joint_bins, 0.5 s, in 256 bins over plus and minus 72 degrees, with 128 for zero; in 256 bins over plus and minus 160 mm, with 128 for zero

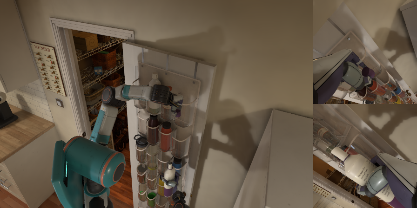R joints 31 26 -44 110 102 -36 38, 399 122 1403, -50 86 2, 87 50 0, 45, tips 15 16 121, 21 86 123, 4 66 123, -12 72 119, -28 93 103. L joints 153 30 -107 88 90 -107 79, 461 183 1787, 18 14 -97, -77 -60 -23, 6, tips 15 -28 122, 16 -66 123, 7 -32 70, -8 -29 64, -17 -31 56. Torso joints 751. Camera 87 -592 2395, 27 79 -55, 95 -30 2

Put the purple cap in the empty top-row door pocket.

128 128 128 128 128 128 128 83 129 129 128 128 128 128 128 128 128 128 128 128 128 128 128 122 124 125 94 114 139 97 0 128 128 128 128 128 128 128 128 128 128 128 128 128 128 128 127
